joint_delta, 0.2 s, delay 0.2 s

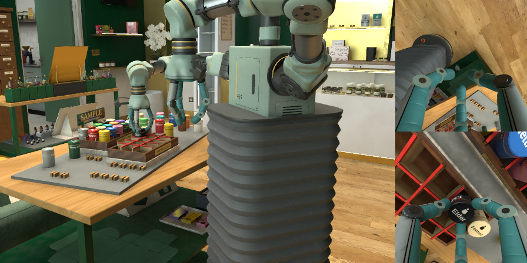R joints 103 83 -109 117 -122 100 -61, 364 -445 108, 0 0 -100, -43 -90 0, 41, tips 0 -28 147, 25 14 147, -24 14 147. L joints 139 49 -125 118 149 -97 -61, 398 254 291, 0 0 -100, 85 53 0, 26, tips 0 21 147, 18 -10 147, -18 -11 147. Torso joints 397. Base. Camera 685 1097 470, -34 -91 -23, -94 35 0

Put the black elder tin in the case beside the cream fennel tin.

R533514519498495564466510t500495500i504502500m496502500 L500500500500500500500499t500500501i500500500m500500500 B500500500
